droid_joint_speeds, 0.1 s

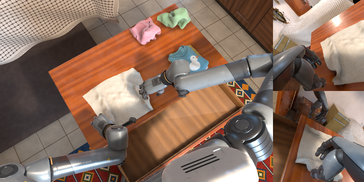R joints 45 82 -81 130 67 -26 -8, 422 -159 853, 0 0 -100, 36 93 0, 37, tips 17 20 123, 26 74 125, 6 74 125, -15 74 121. L joints 62 52 -108 132 15 -89 132, 403 90 843, 1 0 -100, -94 -34 -1, 37, tips 16 -20 124, 26 -74 125, 6 -74 125, -15 -74 121. Torso joints 694. Base. Camera 143 74 1834, 32 -17 -93, -50 -87 -1

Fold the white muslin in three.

[-0.11, 0.23, 0.13, 0.17, -0.27, 0.01, 0.48, 0.57, 0.000, 0.014, 0.000, 0.002, -0.013, 0.000, 0.000, -0.013, 0.000, -0.001, -0.016, 0.000, 0.08, 0.28, -0.01, 0.21, -0.08, 0.16, -0.21, 0.57, 0.000, -0.014, 0.000, 0.002, 0.012, 0.000, 0.000, 0.012, 0.000, -0.002, 0.022, 0.000, -0.001, 0.000, 0.000, 0.00]
